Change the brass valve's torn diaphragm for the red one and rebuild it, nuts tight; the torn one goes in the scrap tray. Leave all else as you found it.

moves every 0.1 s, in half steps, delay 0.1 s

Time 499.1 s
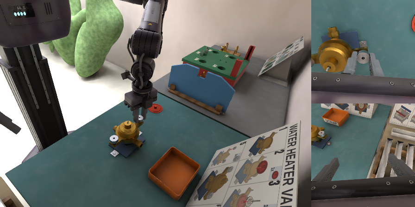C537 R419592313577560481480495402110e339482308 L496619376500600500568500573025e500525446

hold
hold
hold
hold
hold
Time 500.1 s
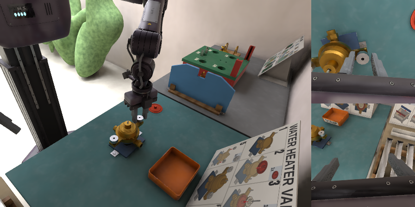C537 R419592313577560481480495402110e339482308 L496620377500600500585500553035e500524446

L499498503500610500500
L499498503500610500500
L499500503500608500500e498476487
Re498502501 L499498503500608500500
L499498503500610500500e495472485
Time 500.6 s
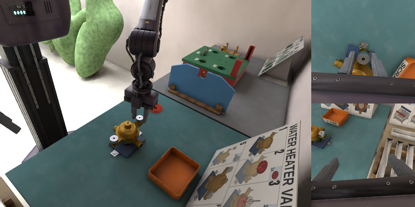C537 R419592313578560481480495402110e339482308 L496619377500600500588500453035e499517443

L499500503500610500500
L501496502498608501500
L499500503500608500500e493470486
L501498502499610498500
L499498503500610500500e494484488
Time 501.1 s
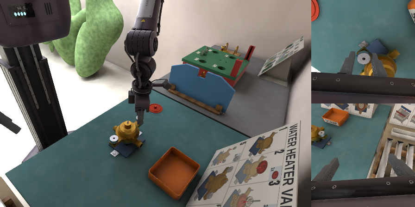C537 R419592313577560481480495402110e339482308 L496619377500600500503500400035e498510440

L499498503500608500500
L499500503500608500500e500498500
L499498503498610501500e503512501
L502500504500608500500e501502502
L501500502500608500500e500502500
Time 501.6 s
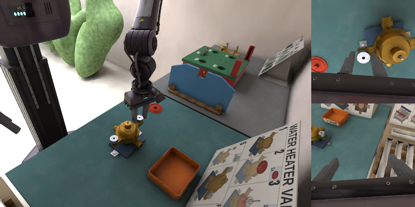C537 R419592313577560481480495402110e339482308 L496619377500600500415500447035e497507439

L498498501500610500500e499500498
L499498503500610500500e500502496
L499500503500610500500e501504497
L499500503500610500500e499498498
L499498503500608500500e499500498
